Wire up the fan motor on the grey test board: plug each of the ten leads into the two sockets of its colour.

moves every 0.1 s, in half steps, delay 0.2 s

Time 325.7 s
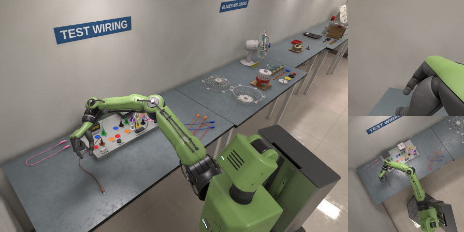C538 R420690422530576442432475431014t515527624i515567625m506543574r490540566e489649458

hold
hold
R505524505499502496500
R510552511499504489500
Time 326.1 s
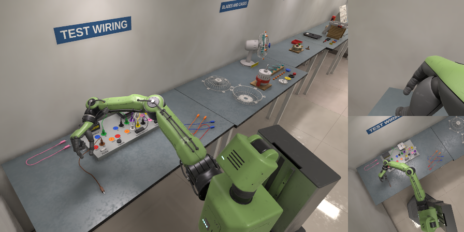C538 R420690422530576442432475431014t515527624i515567625m506543574r490540566e490649458

R513580514501506486500
R513596514504510484500
R512600511508514485500
R508592508509514488500
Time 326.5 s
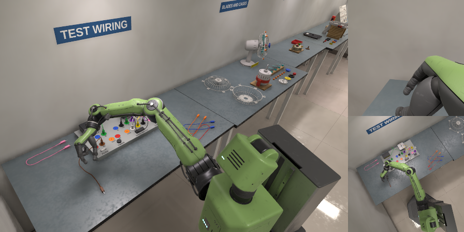C538 R422703424534573441428481434014t515527624i515567625m506543574r490540566e490654459

R505576503508512492500
R502558499507512496500
R500532500505508497500
hold
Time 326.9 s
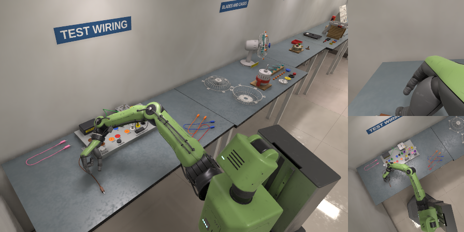C538 R424722426535574442420490441014t515527624i515567625m506543574r490540566e490660460

R498498500502500500500
hold
R501500496
R510508486501498496500
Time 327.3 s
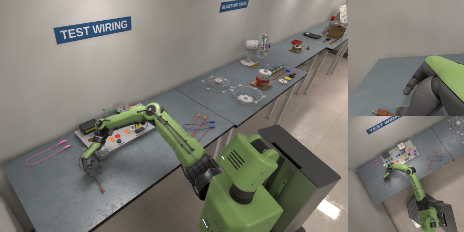C538 R424724426534574442419492442014t515527624i515567625m506543574r490540566e490661461

R519518474500494492500
R526528463500494490500
R530536460500494490500
R525540467503498495500
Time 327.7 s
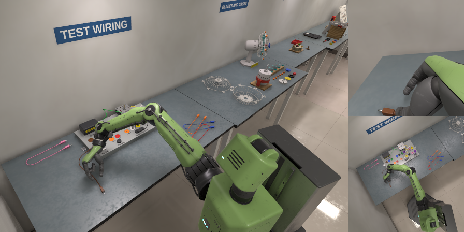C538 R427727422538573443420495440014t515527624i515567625m506543574r490540566e489661460

R518538476
R512530486502502500500
R506522493504504501500
R501510496502502500500
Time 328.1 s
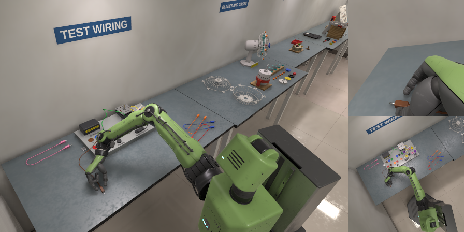C538 R432735415542572445421499439014t515527624i515567625m506543574r490540566e489662460

R500502498
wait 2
Rt499504500i500495500
hold
R500500498
Rt500504500i501493500
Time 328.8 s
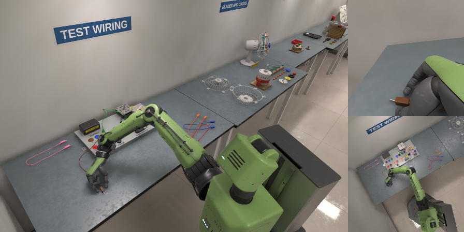C538 R433737415541573445420500440014t516527624i515567625m506543574r490540566e489662460

Rt500504500i501494500
Rt499504500i500494500
Rt499505500i500494500
Rt499505500i501494500
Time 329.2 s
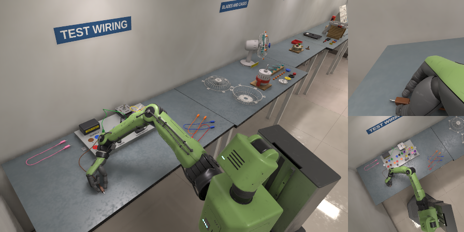C538 R433737415541573445420500440006t516530625i516560626m506543574r490540566e489662460

Rt499506500
Rt500511497i502489496m500500499r500500499
Rt501521492i504479491m500500497r500500497
Rt502529487i505472485
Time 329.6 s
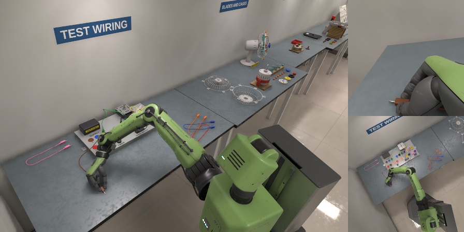C538 R433737415541573445420500440002t516532625i516556627m506543574r490540566e489662460

R500500500t501521491i504480491m500500497r500500497
R500496500500498502500t500513495i502488495m500500497r500500497
R500474500495490505500m500500497
R497448503491482510500m500500497r500500497
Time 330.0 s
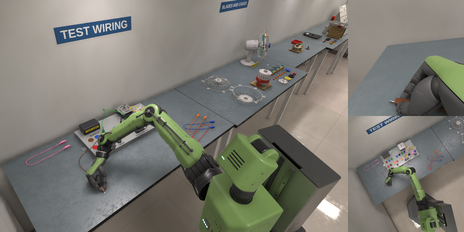C538 R433737415541573445420500440000t516534625i516555626m506543571r490540563e489662460

R489424518488474522500m500500497r500501497
R485412537489470534500
R477416560493472544500t501514496i503486495m500500497r500501497
R473426576498478551500t501517495i503483493m500500497r500501498
